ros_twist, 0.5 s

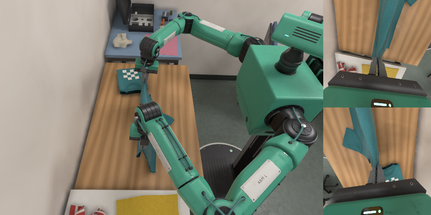R 606 -191 228, 11 1 -99, 99 0 11, 3. L 600 198 228, 11 1 -99, -99 1 -11, 4. Base. Camera 570 647 999, -5 -65 -76, -100 2 5

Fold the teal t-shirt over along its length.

right_twist: {linear: {x: 0.058, y: -0.003, z: 0.148}, angular: {x: 0.00, y: -0.11, z: 0.00}}
right_gripper: {position: 0.000}
left_twist: {linear: {x: 0.057, y: 0.002, z: 0.149}, angular: {x: -0.01, y: -0.13, z: 0.00}}
left_gripper: {position: 0.000}
cmd_vel: {linear: {x: 0.000, y: 0.000}, angular: {z: 0.000}}
